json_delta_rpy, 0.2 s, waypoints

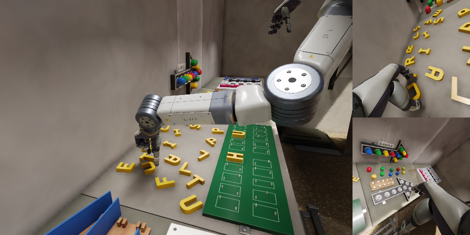R 517 60 461, 0 0 -100, 100 0 0, 96, tips 15 -12 123, 21 106 124, 4 106 125, -13 107 122, -28 104 102. L 257 720 55, 0 -1 -100, -100 -8 0, 66, tips 15 -6 125, 24 -88 125, 6 -87 125, -10 -41 66, -21 -39 59. Base. Camera -345 784 413, 91 -22 -34, -25 -97 -3

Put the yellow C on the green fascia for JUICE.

{"right": {"position": {"x": -0.2, "y": -0.2, "z": -0.2}}, "left": {"position": {"x": 2.5, "y": 22.5, "z": -8.2}, "rotation": {"roll": 0.3, "pitch": 0.4, "yaw": 3.2}, "thumb": {"thumb_x": 0.2, "thumb_y": -0.2, "thumb_z": 0.2}, "index": {"index_x": 0.0, "index_y": 0.3, "index_z": 0.7}, "middle": {"middle_x": 0.0, "middle_y": 0.1, "middle_z": 0.0}, "ring": {"ring_x": 0.0, "ring_y": 0.0, "ring_z": -0.2}, "little": {"little_x": 0.4, "little_y": -0.1, "little_z": -0.5}}}
